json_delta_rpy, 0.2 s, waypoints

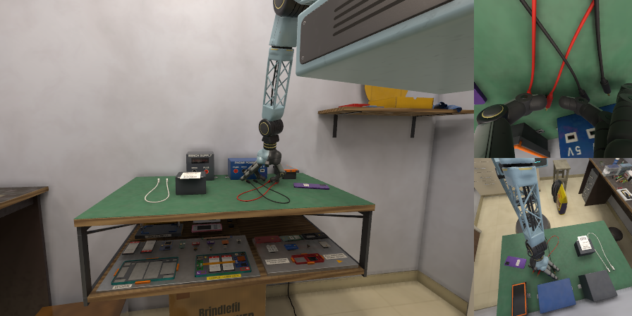R 821 -117 833, 28 -14 -95, 62 78 7, 19, tips 0 -23 157, 30 122 159, 0 20 160, -30 122 159. Camera -81 423 1076, 92 -38 -12, -38 -92 1

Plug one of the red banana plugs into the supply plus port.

{"arm": {"position": {"x": 0.1, "y": 0.1, "z": -10.1}, "rotation": {"roll": -0.1, "pitch": -0.5, "yaw": 0.0}, "thumb": {"thumb_x": 0.0, "thumb_y": -0.1, "thumb_z": 0.6}, "index": {"index_x": 0.0, "index_y": 2.8, "index_z": -2.7}, "middle": {"middle_x": 0.0, "middle_y": 1.0, "middle_z": 0.0}, "ring": {"ring_x": 0.0, "ring_y": 2.8, "ring_z": -2.7}}}
